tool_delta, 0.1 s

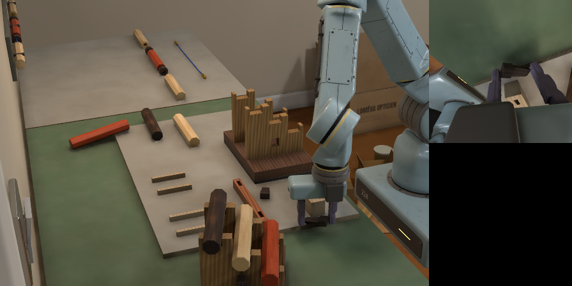R 191 719 1108, -1 100 0, -100 -1 -5, 47. Camera 751, -2 45 89, 100 4 0

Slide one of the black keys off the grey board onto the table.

R518497509500500500491
